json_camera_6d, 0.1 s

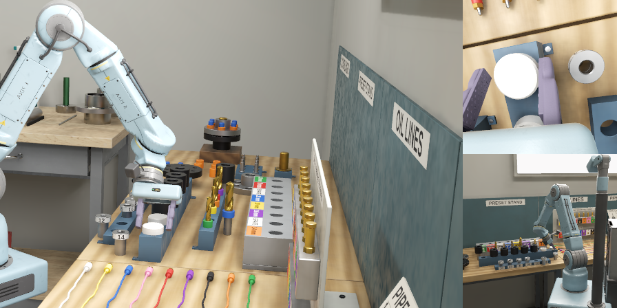R -193 148 1663, -9 91 -40, -100 -7 5, 54. Base. Camera 563, 6 -98 -20
{"arm": {"position": [-0.193, 0.148, 1.663], "rotation": [-0.020, -0.402, -0.916, -0.996, -0.074, 0.054], "gripper": 0.054}, "base": [0.000, 0.000, 0.000]}

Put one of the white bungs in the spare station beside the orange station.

{"arm": {"position": [-0.192, 0.151, 1.664], "rotation": [-0.021, -0.401, -0.916, -0.996, -0.073, 0.055], "gripper": 0.054}, "base": [0.000, 0.000, 0.000]}
